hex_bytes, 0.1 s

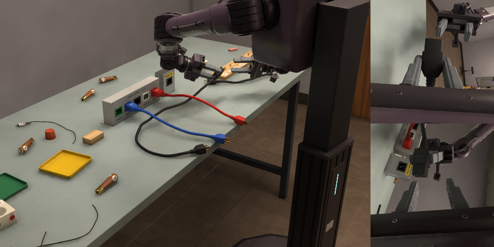R 204 687 1873, -98 -5 -18, 12 -90 -42, 46. L 123 711 1841, 92 35 17, 39 -84 -37, 33. Base. Camera 834, 0 45 89, 100 0 0

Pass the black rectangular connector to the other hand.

7C08227C886C81088995980D7BE7D38C78567A7FFF800800800
